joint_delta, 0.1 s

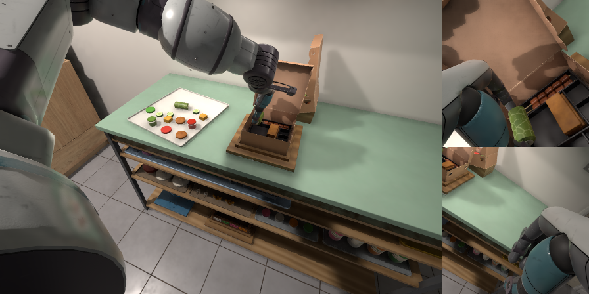R joints 149 81 -97 141 -96 70 -138, 522 -250 292, 1 0 -100, 93 38 1, 22, tips 21 36 153, 30 80 154, 6 79 154. L joints -28 124 43 109 58 -61 81, 767 390 110, -5 13 -99, -94 -34 0, 37, tips 21 -17 154, 22 -94 155, 9 -55 80. Torso joints 366. Base. Head 44 44. Camera 216 57 540, 52 50 -69, 69 -72 0

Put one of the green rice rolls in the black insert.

R500501500500500500499500t500500500m500500500 L475502492496470517526485t500493500i501507499m500500500 B500500500 E500500
